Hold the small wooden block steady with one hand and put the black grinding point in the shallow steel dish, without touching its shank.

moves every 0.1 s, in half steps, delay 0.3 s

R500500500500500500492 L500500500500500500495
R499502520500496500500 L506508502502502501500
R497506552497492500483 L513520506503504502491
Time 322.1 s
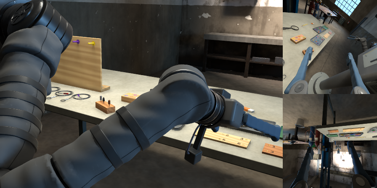C518 R564569400565549558428518567124e451574338 L405536554587535466480462410124e326587543

R493510589494484501500 L524534512506508502500
R488512618493478502476 L532544518509510505492
R477512635492472501500 L538550523512514504500
R469512642492470501491 L543554527513516506495
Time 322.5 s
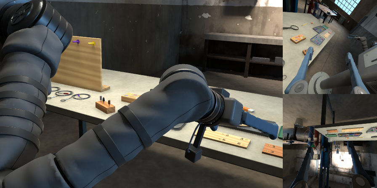C518 R564570404564549559426518565117e452574338 L406538554587536465479463409115e325587543

R460510642492468501500 L544558528515518507500
R453510642490468503492 L546558529517518508496e502478530
R449508641490466503500 L546556529519520508500
R444508637490466503492 L545554531519520508495
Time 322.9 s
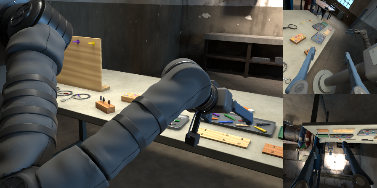C518 R561572426554553565417520552091e462572338 L412546558583540461472468409106e324585544

R440508636490464503500 L543552529518520507500
R435508635490462503492 L540552530517518508496
R432508633490462503500 L540552527517518508500
R429506630490462503491 L539550528519520508495
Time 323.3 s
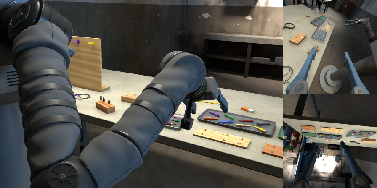C518 R554573446543557570410522538075e477568340 L419554562577547456464475410097e324581549

R430506623492464501500e616448557 L538546526518518507500
R433506616492464501500e612438561 L534544525518518507500
R436506605492466501492e603438567 L531540522515516507496
R440506598493468502500e586468579 L529538521515516507500
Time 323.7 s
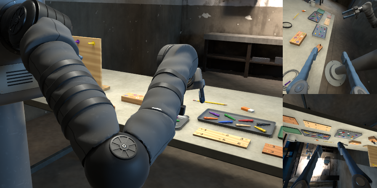C518 R542574470526562574404522515058e496561346 L426563567568555452454482413088e326575556

R440506595492470504500e569506593 L529536521513514506500
R436506600492468504492e557540615 L531540519513516506496
R425506609490464503500e552552636 L532542521516518505500
R419506617489460501492e547550653 L535548523518518507495
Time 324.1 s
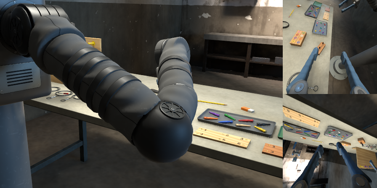C518 R533575486513565574403522498050e513552356 L431569570562561451447487417084e330571562

R412508619489458501500 L535550523518520507500
R411508621489458501491 L537552522518520507496
R410510620489456501500 L538554520518520507500
R409512617489456501495 L536556519519520508500
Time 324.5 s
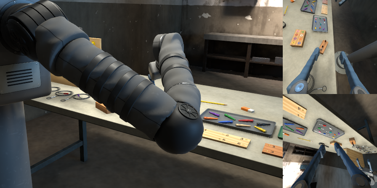C518 R520577505497570571405520476034e522559377 L437577573553568450438492422075e336567567

R407514613488456503500 L538558517519518508500e552494516
R406516612488456503500 L534560515518518507500
R404518610488456503500e486492658 L532560511515516507500
R405522609488454503500e476486658 L531560507513514506500
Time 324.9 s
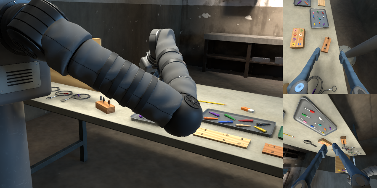C518 R506579524479575563414516452020e527562403 L443586577544575451429496430071e343564571

R405526606488454503500e466480655 L526554503510510503500
R405530600488454503500e460474650 L522550497508508503500
R408536593489454501500e452470643 L518544497504504501500
R418540580489456501500e447470627 L515538494
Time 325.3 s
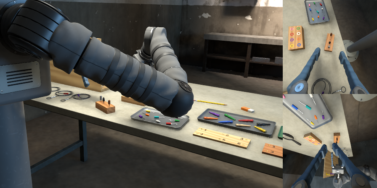C518 R491582542463578550428510431020e526561429 L448595578537580454423499436071e351564573

R430542565490460500500 L511532493
R444542548492466501500 L507524495
R458540530493474499500 L504514495
R473534517494482501500
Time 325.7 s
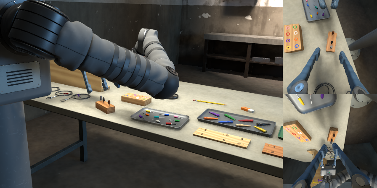C518 R478587556453581535446505416020e519556453 L451602578535582454421500439071e355566572

R485520509
R495510503500496500500
hold
hold
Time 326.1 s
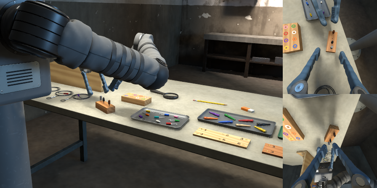C518 R470594562447582522462500408020e512553465 L452605577535582455421500438071e355567571

hold
R492508504 L503514492
R483518505 L504530485
R474526507 L507544478500498500500
R473528509500498500500 L509548476
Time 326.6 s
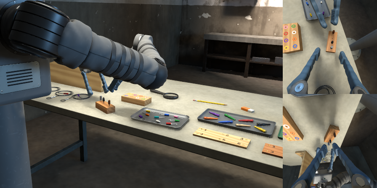C518 R469595562447582521463500407020e512553466 L452605577536582455421500438071e355567571

R474526507 L510546477
R479526507 L509540482
R481524505 L508532486
R486522504 L507524488
